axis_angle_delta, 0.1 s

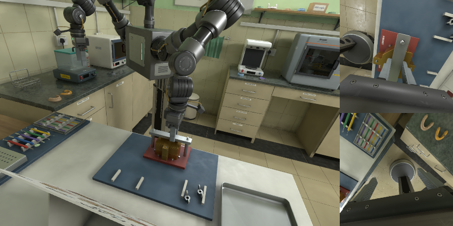R 456 21 286, 0 0 -100, 0 -100 0, 110. L 257 606 113, 0 -1 -100, 79 62 -1, 28. Base. Camera 626 1047 526, -54 -70 -48, -82 57 9

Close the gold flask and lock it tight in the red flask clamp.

right position: 0.0 0.0 0.0
left position: 0.0 -0.1 0.1; gripper: 4.4
base: 0.0 0.0 0.0
